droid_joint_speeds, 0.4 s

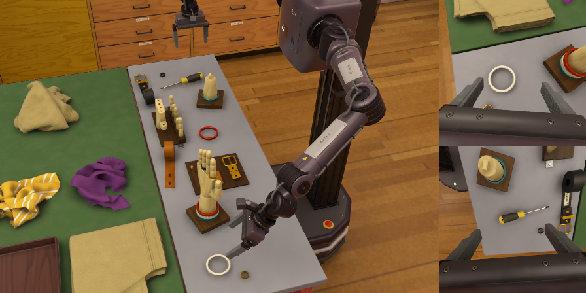R joints 136 58 -137 116 -75 17 50, 424 -299 223, 0 0 -100, 100 1 0, 110. L joints 93 84 -122 67 -27 30 -111, 520 606 103, 58 -21 -79, -34 -94 1, 99. Torso joints 739. Camera 809 1482 1295, -20 -71 -67, -96 27 1

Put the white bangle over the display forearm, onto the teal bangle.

[0.01, 0.01, 0.00, 0.02, -0.01, 0.00, 0.01, 0.00, -0.60, -0.55, 0.06, -0.71, 0.59, 0.28, 0.42, 0.10, 0.000]
